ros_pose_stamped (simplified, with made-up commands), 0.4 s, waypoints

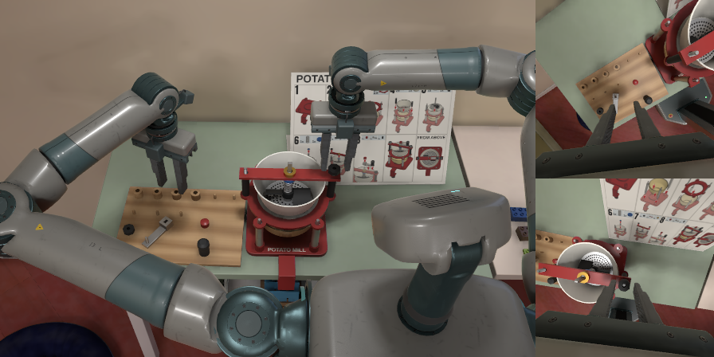R 519 77 229, -1 0 -100, 5 -100 0, 41. L 480 441 188, 0 -1 -100, -38 -93 0, 42. Base. Camera -299 214 1131, 65 1 -76, 3 -100 1
right_pose: {position: {x: 0.5186, y: 0.0769, z: 0.2286}, orientation: {x: 1.000, y: 0.023, z: -0.003, w: 0.001}}
right_gripper: {position: 0.0406}
left_pose: {position: {x: 0.4799, y: 0.4408, z: 0.1876}, orientation: {x: 0.981, y: -0.192, z: 0.002, w: 0.002}}
left_gripper: {position: 0.0416}
base: {forward: 0.0000, left: 0.0000, turn_left: 0.000}

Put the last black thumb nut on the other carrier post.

right_pose: {position: {x: 0.5185, y: 0.0779, z: 0.2150}, orientation: {x: 1.000, y: 0.028, z: 0.000, w: 0.003}}
left_pose: {position: {x: 0.4695, y: 0.5350, z: 0.1202}, orientation: {x: 0.988, y: -0.156, z: 0.003, w: -0.001}}
base: {forward: 0.0002, left: 0.0000, turn_left: 0.001}
